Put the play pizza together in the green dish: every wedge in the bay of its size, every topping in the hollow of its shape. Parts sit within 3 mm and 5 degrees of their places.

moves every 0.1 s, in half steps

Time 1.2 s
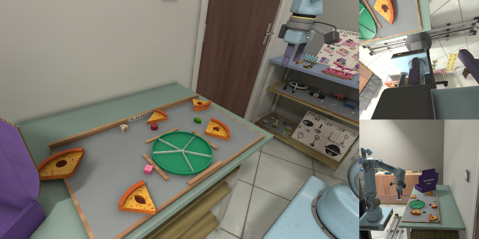C534 R582545399501600500576499565072e614476326

hold
B500504500
B500514500
B500528500
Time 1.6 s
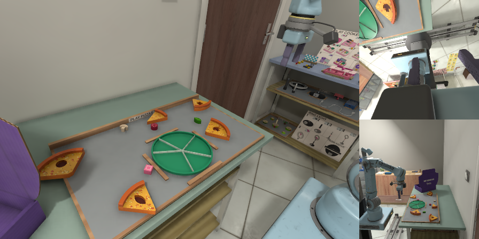C534 R579545397501600500576500565072e613476325

B500541500
B500550500
B500556500
B500558501
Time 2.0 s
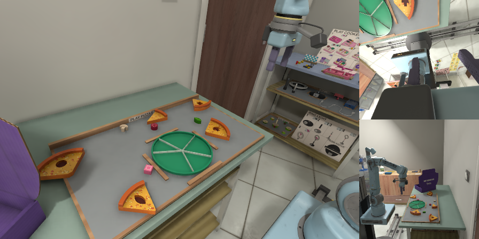C534 R562545382501600500576500565072e597476311

B500556501
B500550500
B501541500
B501530500
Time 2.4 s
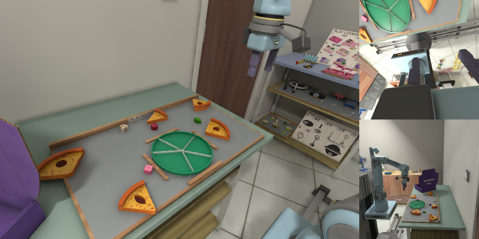C534 R546545368501600500576499565072e580476297

B499517500
hold
hold
hold
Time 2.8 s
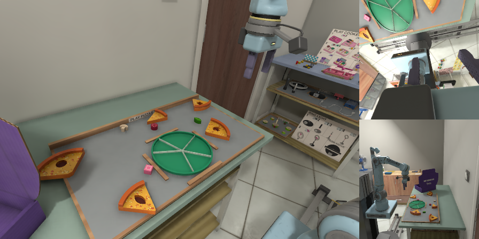C534 R544545367501600500576499565072e577476294

hold
hold
R498506508500506500460
R497516521500514500460
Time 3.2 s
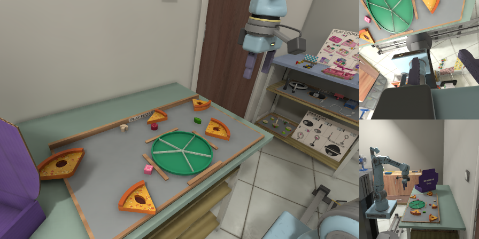C534 R544545367501600500577499564072e577476295

R492538552500530500460
R489558580500548500460
R486574598500562500469
R486578606500568500500
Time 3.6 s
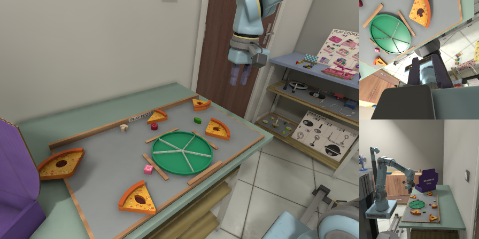C534 R541559385501600500596499529021e571479311

R484580609500568500500
R485582611502568499500
R484582609503570501500
R484582609503570501500
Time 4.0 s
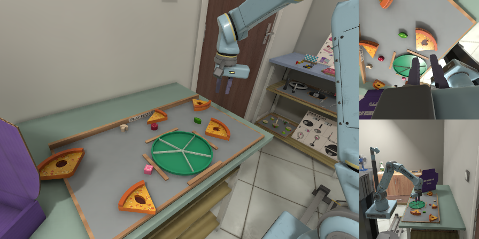C534 R538575406501600500599499484021e561489336

R483582612501570502500
R484580609500568500500
R486574601502564499500
R485566589503556501500
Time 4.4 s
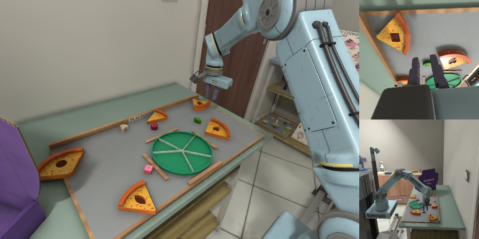C534 R535594432501600499575499434021e551507357

R489548566501542502500
R493530542501526502500
R497512521503512501500
R500504507502504499500
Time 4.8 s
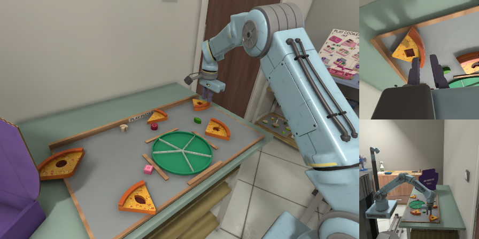C534 R534600440501600500562500422021e548518365

hold
hold
hold
R500504500
R499508498
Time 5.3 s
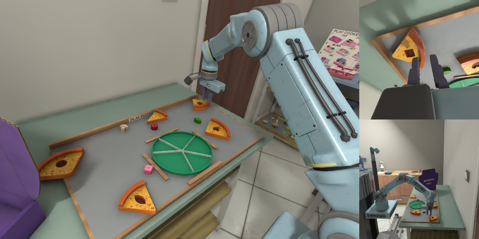C534 R534601440501600500562499422021e548518365

R499514498
R500518500
R500522500
R500522500
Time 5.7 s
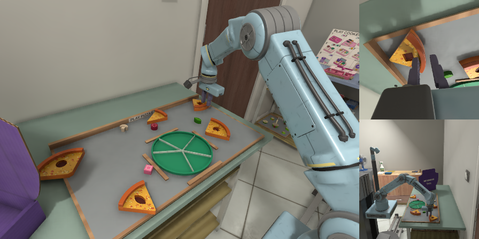C534 R534605440501600500562499422021e547519366

R500516500
R500510500
hold
hold
hold
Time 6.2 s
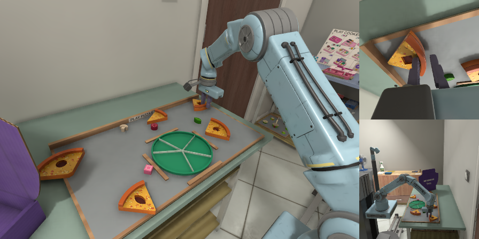C534 R534607440501600500562499422021e547520367

R500500500500502500488
hold
hold
hold
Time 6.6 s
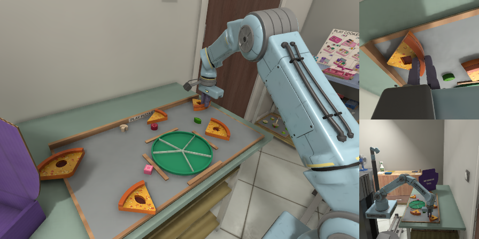C534 R534607440501600500561499421011e547520367

R500494500500500500496
R500486500
R500474496500496500500
R499462487500492500500
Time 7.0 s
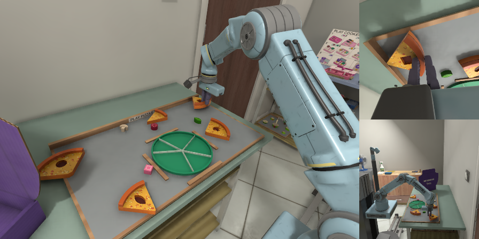C534 R534604439501600500562499422011e547519366

R498460463500478500500
R493468433500460500500
R492480408498446501500
R491492395499438498500
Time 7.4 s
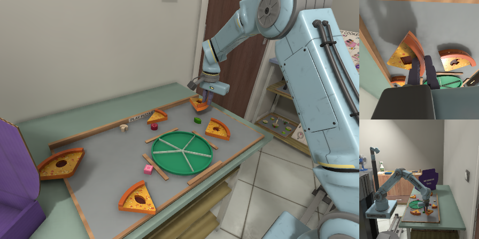C534 R532597423501600500585500447011e550507356

R490498390499434498500
R488500387500432500500
R491500388498432501500
R490500386497432499500
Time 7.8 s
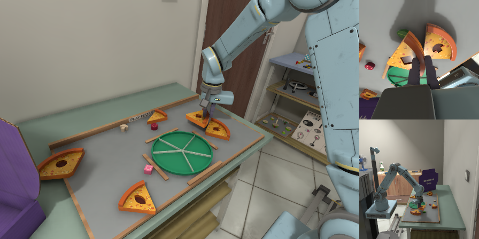C534 R530597398500600500600500497011e554494342

R490500393499436498500
R490504402500442500500
R492510420500452500500
R495516447500468500500
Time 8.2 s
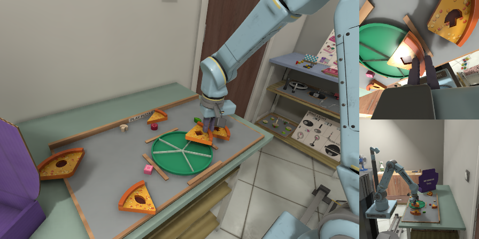C534 R528598379501600501593499537011e558488331

R497518469499482498500
R499518487
R499514498
R501508502498500501500
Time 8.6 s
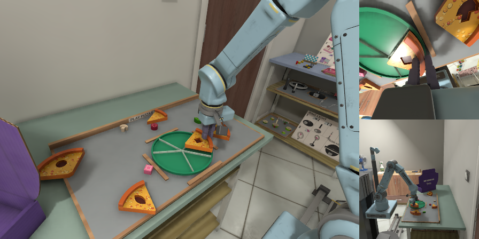C534 R527602376501600500591499541011e557488332

hold
hold
hold
R497502499
R496506498
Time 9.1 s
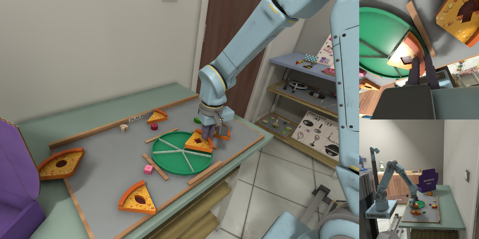C534 R527602376501600499591499542011e557488332

R499510498
R500512500
R500512500
R500512500
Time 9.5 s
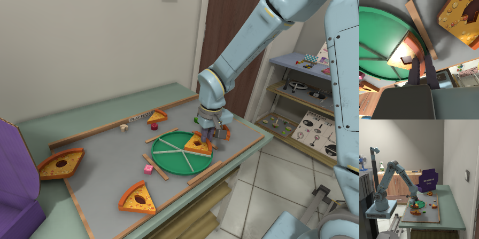C534 R527605375501600499591500542011e556489334

R500510500
R500506500
hold
R500502500
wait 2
R500502500500500500510
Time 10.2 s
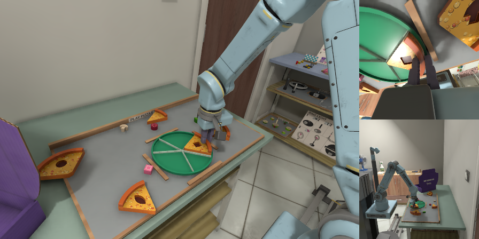C534 R527605375501600500591499541011e555490334

hold
hold
hold
R500496500
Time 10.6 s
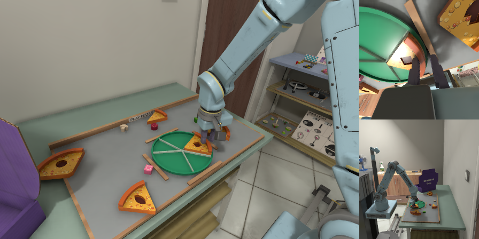C534 R527606375501600500591499541021e555490335

R499488498
R502482503
R507478512
R526480533
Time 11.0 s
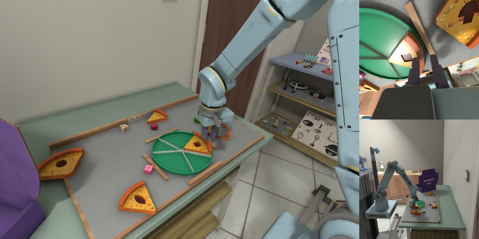C534 R528603376501600500591499542021e557488333

R548484562
R565490582500498500500
R568496585
R557502573e534518543
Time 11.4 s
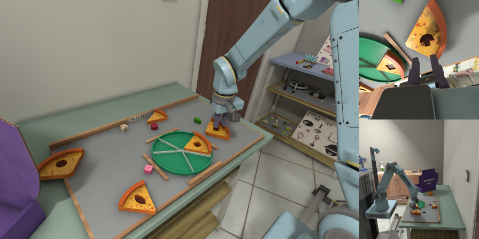C534 R539600390501600500591499542021e563491340

R542508552e526516533
R525508529
R510510512
R502508503
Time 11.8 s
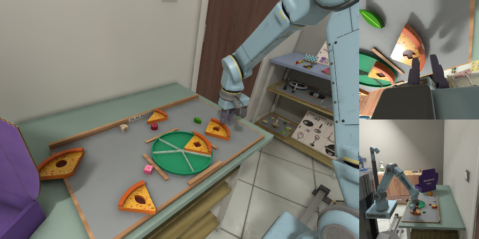C534 R547602400501600499591499542021e566494345

R500504500500498500500
R499502498
hold
hold
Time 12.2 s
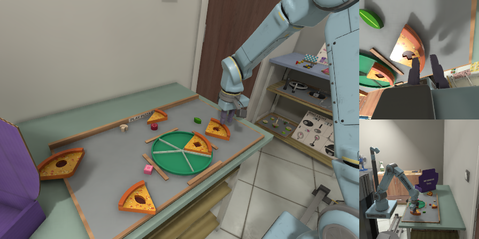C534 R547602400501600499590500543021e566494345

hold
R498504501
R497510499
R499516498
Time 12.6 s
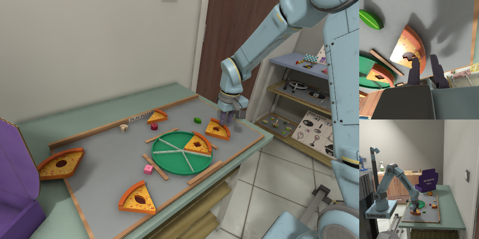C534 R546604400501600500590499543021e566494346

R500520500
R500516500
R500510500
hold
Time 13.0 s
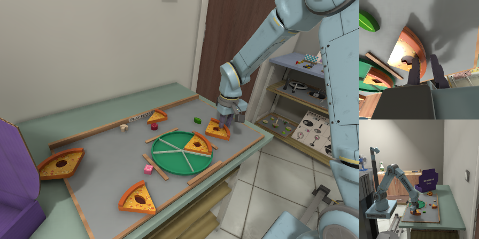C534 R546607400501600499590499543021e566496348

hold
hold
R500500500500500500488
hold
hold
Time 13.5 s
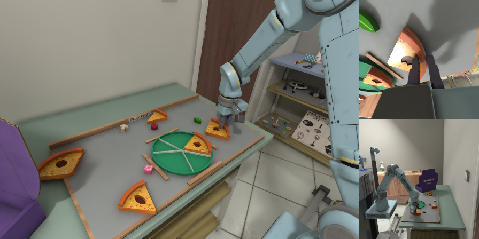C534 R546607400501600499590499543016e566496348

hold
R500500500500500500496
hold
R500498500
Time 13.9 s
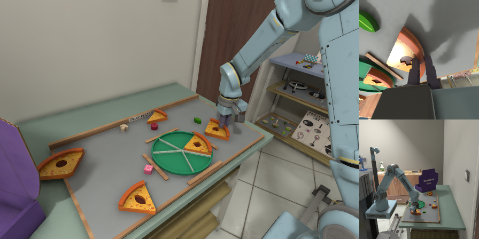C534 R546607400501600499590499543011e566496348

R500490500
R498480501
R492466498500494500500
R481458493500482500500
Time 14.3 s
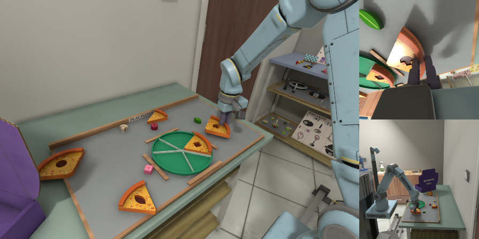C534 R546604400501600500590499544011e566494345

R458464486500460500500
R435474479500440500500
R417488474500424500500
R411496471500416500500
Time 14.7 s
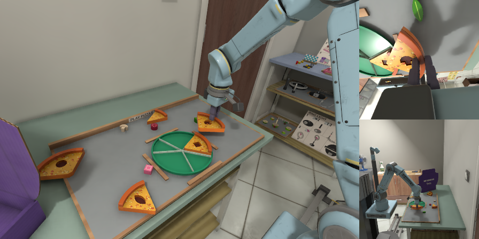C534 R533596396501600500563499577011e564492342

R408502470500414500500
R411502471498418501500
R415500473498422501500
R427504477500432500500
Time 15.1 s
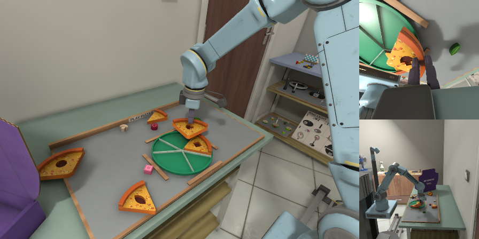C534 R515597390501600500512500599011e558495344

R446506482501448502500
R466508488500466500500
R485508495500484500500
R494508499
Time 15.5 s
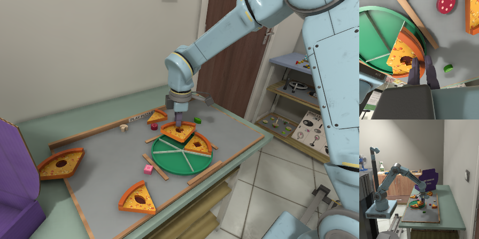C534 R505598387501600500477500597011e555497346

R500504500
R500502500
hold
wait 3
R501500502
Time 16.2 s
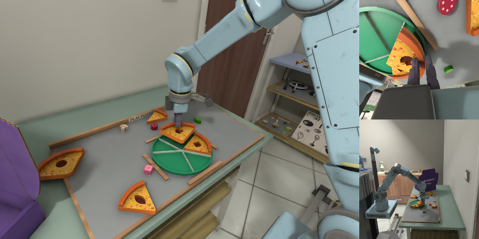C534 R505599387501600500477500597011e555497347

hold
hold
hold
R500504500500498500500
R500510500
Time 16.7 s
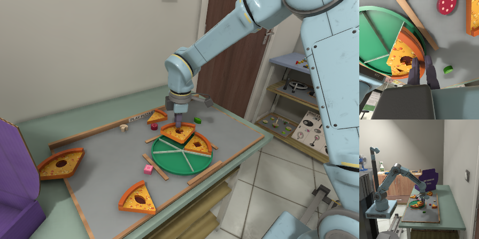C534 R505600387501600500476500597011e555497347

R500516500
R500520500
R500520500
R500518500
